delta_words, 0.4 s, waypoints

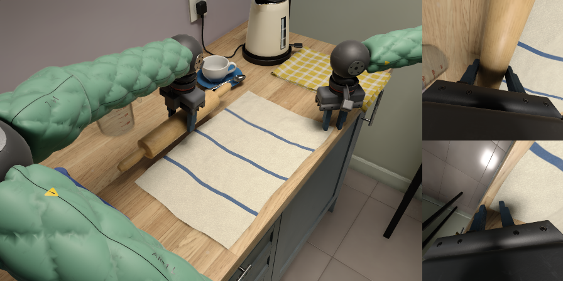R 308 655 735, 0 100 0, -100 0 -8, 29. L -106 593 704, -13 99 10, 76 16 -63, 55. Camera 1579, -3 69 72, 100 5 0

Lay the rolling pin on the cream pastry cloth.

R down 1 tipaway 0 L right 93 near 39 tipnear 3 cw 1 tipright 4 close 10
